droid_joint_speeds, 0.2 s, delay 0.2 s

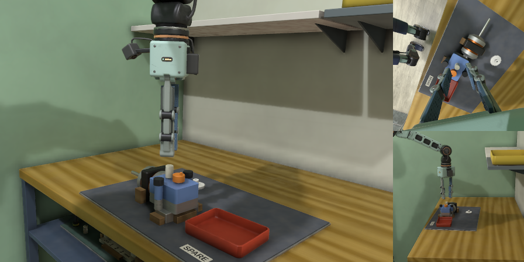R joints -23 24 -3 93 1 63 67, 502 181 143, 0 0 -100, 74 68 0, 40. Torso joints 301. Base. Camera 95 -313 288, 68 71 -19, 72 -69 3

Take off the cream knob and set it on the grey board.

[-0.22, 0.04, -0.27, -0.01, 0.09, 0.00, 1.31, 0.71, 0.000, 0.000, 0.000, 0.00]
